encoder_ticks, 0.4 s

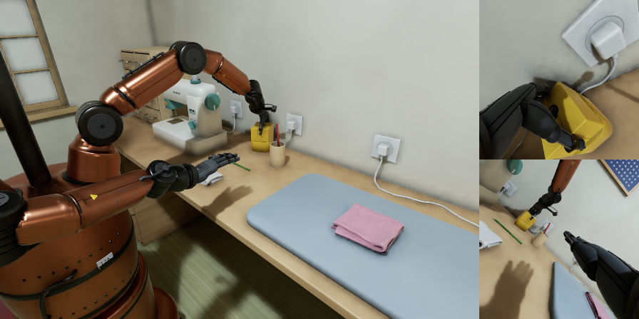R joints -6 96 59 97 -146 15 60, 267 388 108, -11 55 -83, 3 84 55, 25, tips 47 87 62, 22 120 81, 4 129 85, -15 122 81. L joints 80 38 -6 69 140 -27 -115, 53 822 93, 1 -1 -100, 45 -89 1, 81, tips 12 9 103, 17 -94 100, 3 -91 105, -10 -92 101. Torso joints 24. Camera 845 -27 523, -67 59 -44, 68 74 -5
1977,3145,2717,3153,388,2213,2730,25,47,87,62,22,120,81,4,129,85,-15,122,81,2960,2481,1978,2835,3640,1742,742,81,12,9,103,17,-94,100,3,-91,105,-10,-92,101,24

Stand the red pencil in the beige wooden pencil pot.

1976,3144,2717,3153,389,2213,2730,24,48,87,63,22,120,81,4,129,85,-14,121,82,2952,2487,1964,2829,3654,1746,734,81,12,10,102,17,-95,99,3,-93,104,-10,-94,100,23
